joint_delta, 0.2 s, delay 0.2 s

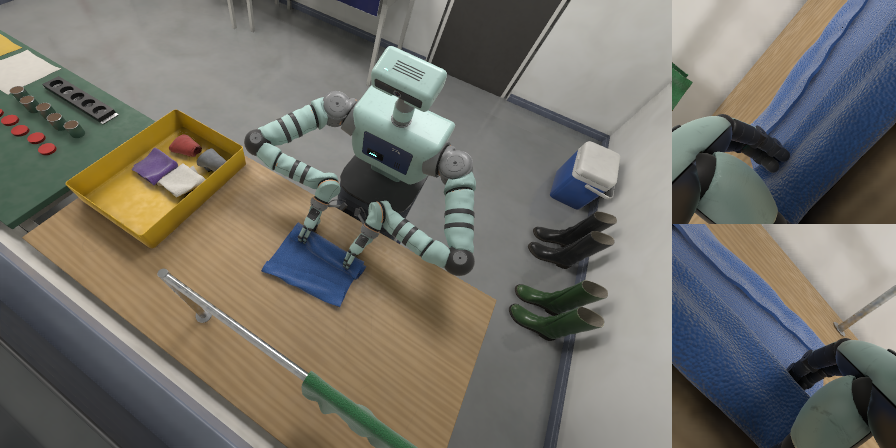R joints 78 52 -84 134 59 -113 141, 448 -100 819, 17 -1 -99, 99 -1 17, 60, tips 13 5 105, 18 76 105, 4 78 105. L joints 75 47 -81 133 60 -118 141, 441 79 820, 17 0 -98, -98 2 -17, 64, tips 13 -1 104, 18 -78 106, 4 -78 105. Torso joints 177. Base. Camera 928 199 1832, -49 -20 -85, -53 84 10

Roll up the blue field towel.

R485493489503450475519497t500502500i500496500m500497500 L487495491502456484517494t500495500i500504500m500503500 B500500500
